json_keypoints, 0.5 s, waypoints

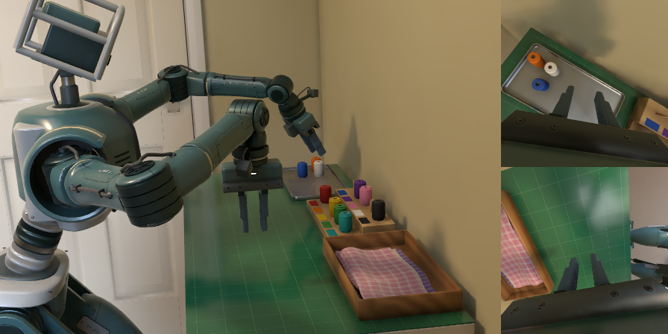R 380 -260 133, 0 0 -100, -100 1 0, 24. L 627 390 110, 47 15 -87, 30 -95 0, 39. Base. Camera 262 -1543 582, 9 96 -25, 99 -11 -6
{"right": {"points": [380.0, -260.8, 252.8, 401.8, -260.5, 132.8, 357.8, -260.1, 132.9]}, "left": {"points": [569.9, 371.7, 214.3, 635.8, 361.2, 110.2, 617.9, 417.9, 110.1]}, "base": [0.0, 0.0, 0.000]}

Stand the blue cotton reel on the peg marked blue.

{"right": {"points": [380.2, -260.5, 252.8, 402.0, -260.4, 132.8, 358.0, -259.9, 132.9]}, "left": {"points": [550.5, 471.9, 181.8, 616.6, 467.0, 77.5, 594.2, 522.1, 77.6]}}
